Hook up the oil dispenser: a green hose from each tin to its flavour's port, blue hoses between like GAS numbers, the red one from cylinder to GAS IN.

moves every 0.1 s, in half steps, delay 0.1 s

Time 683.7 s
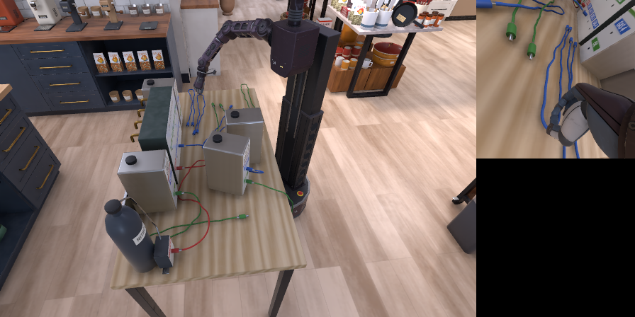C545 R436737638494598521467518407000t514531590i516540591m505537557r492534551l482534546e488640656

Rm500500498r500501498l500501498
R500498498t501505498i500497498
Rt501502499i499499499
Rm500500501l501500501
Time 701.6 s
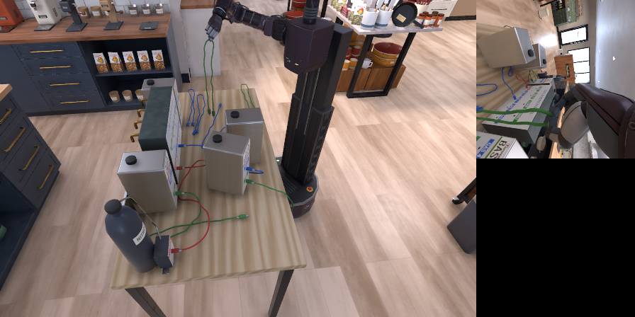C545 R464623568441578482516490402000t514526591i516541592m505538553r491536547l482535543e497618656

hold
hold
hold
hold
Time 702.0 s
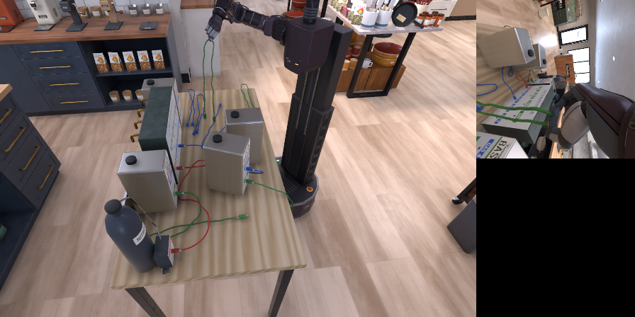C545 R464623568441578482517490402000t514526591i516541592m505538553r491536547l482535543e497618656

hold
hold
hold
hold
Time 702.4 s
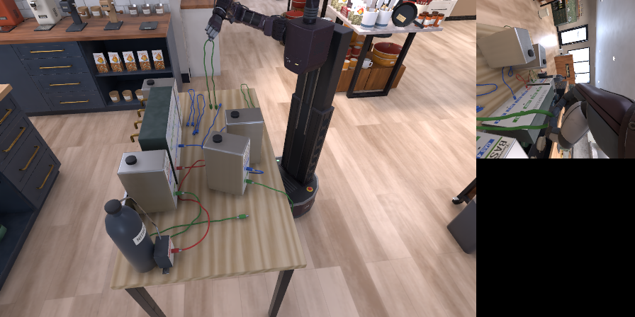C545 R464623568441578482517490402000t514526591i516541592m505538553r491536547l482535543e497618656

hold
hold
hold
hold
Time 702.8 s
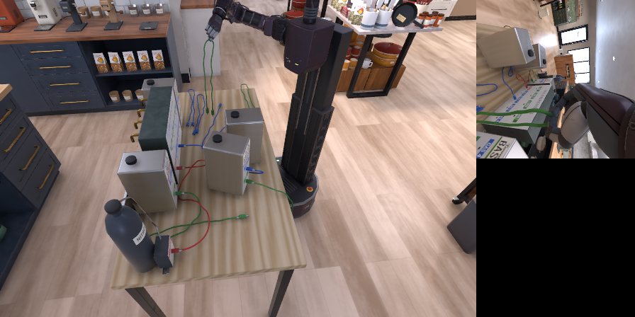C545 R464623568441578482517490402000t514526591i516541592m505538553r491536547l482535543e497618656

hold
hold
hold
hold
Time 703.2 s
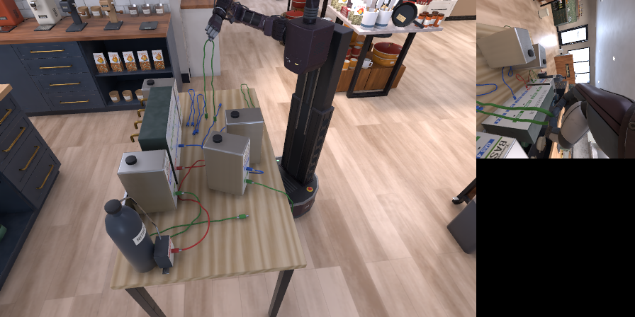C545 R464623568441578482517490402000t514526591i516541592m505538553r491536547l482535543e497618656

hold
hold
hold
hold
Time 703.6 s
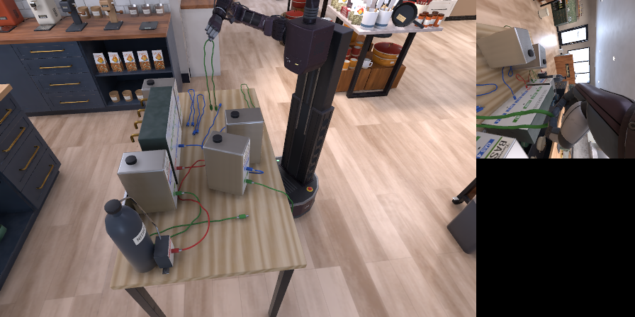C545 R464623568441578482517490402000t514526591i516541592m505538553r491536547l482535543e497618656

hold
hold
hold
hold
